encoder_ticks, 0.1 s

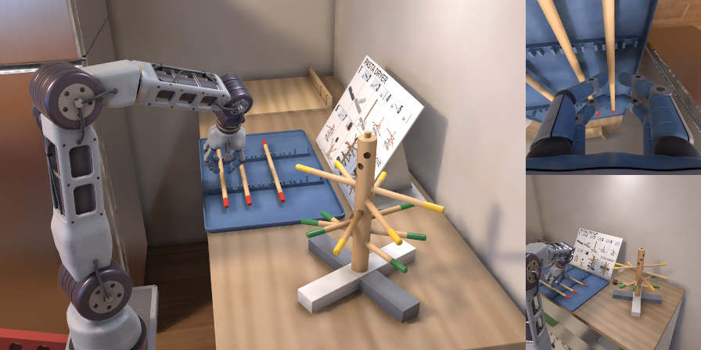R joints -31 -1 112 28 65 -159, 604 308 71, -13 42 -90, -99 -1 14, 14, tips 18 -15 147, 18 15 147, -18 15 146, -18 -15 147. Torso joints 69. Camera 568 -958 722, 10 87 -48, 99 -13 -4
1698,2031,3327,2369,2789,239,14,18,-15,147,18,15,147,-18,15,146,-18,-15,147,69

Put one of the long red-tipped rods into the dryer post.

1651,2061,3312,2371,2755,274,14,18,-15,147,18,14,147,-18,15,147,-18,-14,146,69
